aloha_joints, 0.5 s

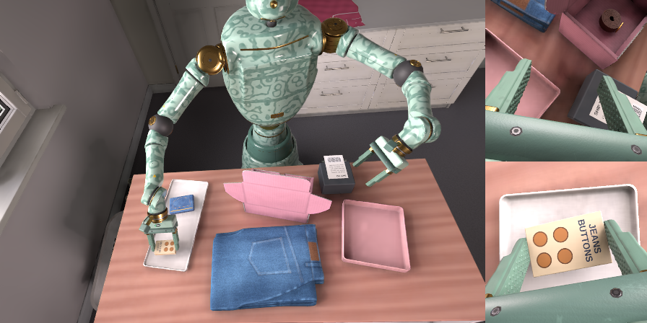R joints 44 54 -34 62 -138 57 -7, 604 -554 47, 56 -10 -82, -19 -98 -1, 77. L joints 85 41 -73 74 -91 85 -83, 593 167 236, 6 -67 -74, -100 -9 1, 71. Torso joints 314. Base. Camera 1026 -255 1038, -59 5 -81, 20 97 -9
[1.492, 0.723, -1.268, 1.289, -1.590, 1.489, -1.448, 0.65, 0.763, 0.940, -0.594, 1.088, -2.410, 0.988, -0.122, 0.70, 0.314, 0.000, 0.000, 0.000]

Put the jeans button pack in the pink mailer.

[1.492, 0.723, -1.268, 1.289, -1.590, 1.490, -1.447, 0.65, 0.509, 1.191, -0.558, 1.682, -2.370, 1.036, 0.058, 0.68, 0.314, 0.000, 0.000, 0.000]
